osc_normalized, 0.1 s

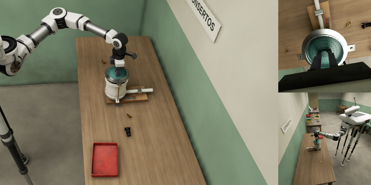R 759 -157 215, 1 1 -100, -35 -94 -2, 22. Base. Camera 182 -1041 1200, 45 52 -73, 83 -54 13

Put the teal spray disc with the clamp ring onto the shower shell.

[0.000, 0.003, -0.013, 0.000, 0.000, 0.000, 1.00, 0.000, 0.000, 0.000]
